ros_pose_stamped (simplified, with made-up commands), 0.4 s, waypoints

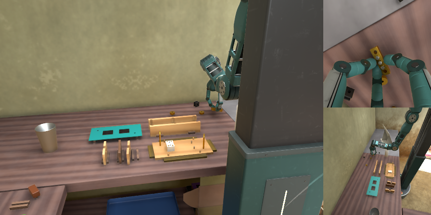R 480 -43 44, 0 0 -100, -55 84 0, 11, tips 0 -11 150, 19 11 153, -7 4 152. Base. Camera -621 358 534, 91 -11 -39, -13 -99 -3
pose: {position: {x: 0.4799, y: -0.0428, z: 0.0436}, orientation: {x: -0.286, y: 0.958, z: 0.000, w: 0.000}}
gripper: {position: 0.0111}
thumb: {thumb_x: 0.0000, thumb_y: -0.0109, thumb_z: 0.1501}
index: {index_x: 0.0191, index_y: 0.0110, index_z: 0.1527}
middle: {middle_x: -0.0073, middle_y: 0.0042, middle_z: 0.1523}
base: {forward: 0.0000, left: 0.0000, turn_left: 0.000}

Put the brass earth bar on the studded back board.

pose: {position: {x: 0.4746, y: -0.0362, z: 0.0511}, orientation: {x: -0.303, y: 0.953, z: -0.010, w: 0.024}}
gripper: {position: 0.0000}
thumb: {thumb_x: 0.0000, thumb_y: -0.0102, thumb_z: 0.1498}
index: {index_x: 0.0093, index_y: 0.0057, index_z: 0.1483}
middle: {middle_x: 0.0009, middle_y: -0.0008, middle_z: 0.1472}
base: {forward: 0.0001, left: 0.0000, turn_left: 0.000}
